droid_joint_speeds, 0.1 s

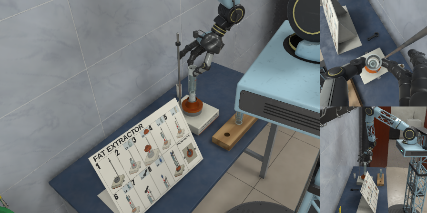R joints 23 60 -22 121 91 54 -87, 528 -220 290, 36 46 -82, 79 -61 0, 31, tips 0 -28 175, 30 94 177, 0 25 177, -30 94 176. Torso joints 834. Camera -6 755 1033, 46 -61 -65, -83 -55 -7

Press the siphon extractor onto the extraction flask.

[0.01, 0.05, 0.02, -0.02, 0.03, -0.01, -0.03, 0.90, 0.000, 0.000, 0.000, 0.000, 0.000, 0.000, 0.000, 0.000, 0.000, 0.000, 0.000, 0.000, -0.001]
